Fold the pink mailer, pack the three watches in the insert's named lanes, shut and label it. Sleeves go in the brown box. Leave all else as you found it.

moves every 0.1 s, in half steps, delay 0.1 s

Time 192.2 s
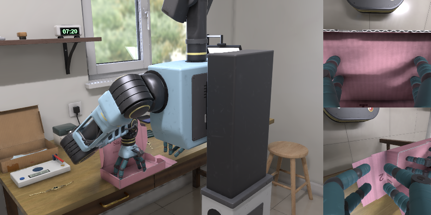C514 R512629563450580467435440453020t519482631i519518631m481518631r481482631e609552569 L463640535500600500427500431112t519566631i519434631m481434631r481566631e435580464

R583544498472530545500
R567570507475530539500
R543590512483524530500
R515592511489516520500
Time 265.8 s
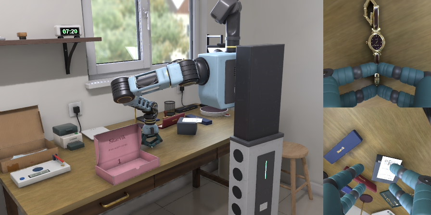C514 R570582681479597508502508400039t519472631i519527631m481528631r481472631e656547674 L482643616499600500596501530000t519506608i519493608m481493608r481507608e459552552

L497448511
L495432519
L494420522
L492412523
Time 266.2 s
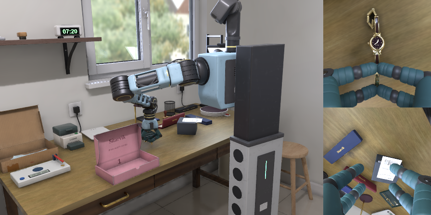C514 R570582681479597508502508400039t519472631i519527631m481528631r481472631e656547674 L481636618499600500596500530000t519506608i519493608m481493609r481507609e458550551

L492410523
L494412522
L496416521
L495424516
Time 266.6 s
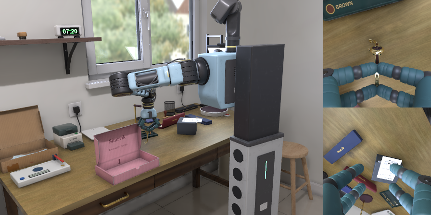C514 R570582681479597508502508400039t519472631i519527631m481528631r481472631e656547674 L480620622499600500596501530000t519506608i519493608m481493609r481507609e457545551

L496436514
L498458508
hold
hold
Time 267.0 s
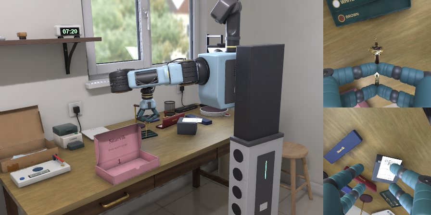C514 R570582681479597508502508400039t519472631i519527631m481528631r481472631e656547674 L479610624499600500596500530000t519506608i519493608m481493609r481507609e457543552

L502496499
hold
hold
hold
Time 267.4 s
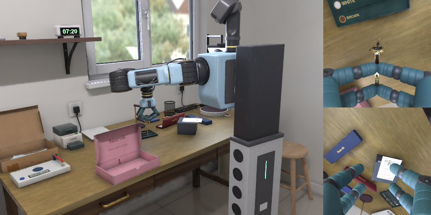C514 R570582681479597508502508400039t519472631i519527631m481528631r481472631e656547674 L479610625499600500596500530000t519506608i519493608m481493609r481507609e457543552

hold
hold
hold
hold
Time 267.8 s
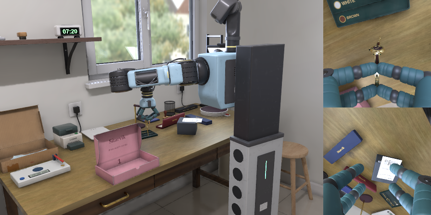C514 R570582681479597508502508400039t519472631i519527631m481528631r481472631e656547674 L479610624499600500596501530000t519506608i519493608m481493609r481507609e457543552

hold
hold
L500500500500496500500
L495502503498480497500
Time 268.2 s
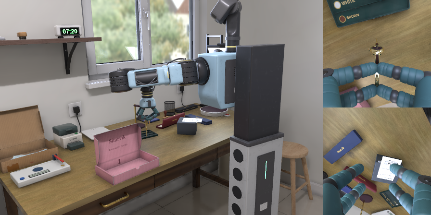C514 R570582681479597508502508400039t519472631i519527631m481528631r481472631e656547674 L479610624499600500596501530000t519506608i519493608m481493609r481507609e457543552

L489502509499462494500
L482504513498446492500
L478504517498440492500e500498512
L474506519497438490500
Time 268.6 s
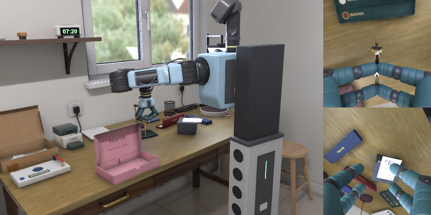C514 R570582681479597508502508400039t519472631i519527631m481528631r481472631e656547674 L478610626502600499589498545000t519506608i519493608m481493609r481507609e457544553

L475506521497438490500
L474508519497438490500
L474508519498438492500
L474506519498438492500
